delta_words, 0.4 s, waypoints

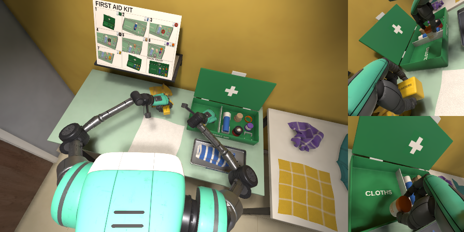R 228 885 469, 11 99 9, 77 -14 63, 20, tips 15 22 124, 15 69 125, 6 45 62, -10 43 56, -22 42 51. L 1 883 538, 25 96 10, -90 27 -33, 24, tips 15 -18 125, 15 -70 125, 6 -45 62, -10 -43 56, -22 -42 51. Base. Camera 1019, 5 87 48, 100 -5 0

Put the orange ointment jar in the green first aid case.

R away 1 close 15t501516497i502484496m500500500r500500500l501499501 L away 1 close 15t501484497i502516496m500501501r500500500l500500500 B498399501
